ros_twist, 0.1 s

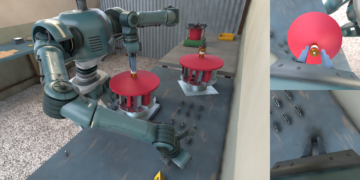R 586 -209 17, 15 40 -91, 94 -35 0, 16. L 279 -2 257, 0 0 -100, -71 70 0, 40. Base. Camera 663 -596 561, -46 72 -52, 86 51 -6

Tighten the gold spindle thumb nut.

right_twist: {linear: {x: 0.000, y: 0.000, z: 0.000}, angular: {x: 0.00, y: 0.00, z: 0.00}}
right_gripper: {position: 0.000}
left_twist: {linear: {x: 0.003, y: -0.003, z: 0.000}, angular: {x: 0.02, y: 0.00, z: 2.08}}
left_gripper: {position: 0.040}
cmd_vel: {linear: {x: 0.000, y: 0.000}, angular: {z: 0.00}}
